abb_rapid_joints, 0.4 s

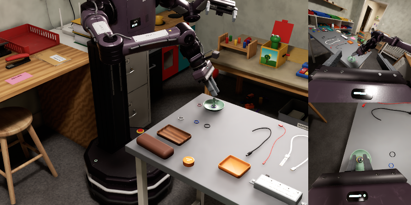R joints 80 33 -81 97 -69 -30 -52, 593 -60 878, 51 16 -85, 30 -95 0, 21. L joints -2 54 31 130 -60 24 -93, 448 188 1107, 48 -86 -17, -82 -51 25, 110. Torso joints 644. Camera 1336 -1285 1666, -57 65 -51, 76 65 -3
T_ROB_R: MoveAbsJ [80.4,32.7,-81.2,96.6,-69.3,-29.8,-52.1], vmax, fine, tool0;
T_ROB_R: g_MoveTo 20.6;
T_ROB_L: MoveAbsJ [-1.7,54.3,30.9,129.7,-59.9,24.1,-93.0], vmax, fine, tool0;
T_ROB_L: g_MoveTo 110.0;
Set_torso [643.9];

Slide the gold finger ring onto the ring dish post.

T_ROB_R: MoveAbsJ [79.3,32.7,-81.9,96.2,-67.6,-30.5,-53.1], vmax, fine, tool0;
T_ROB_R: g_MoveTo 17.8;
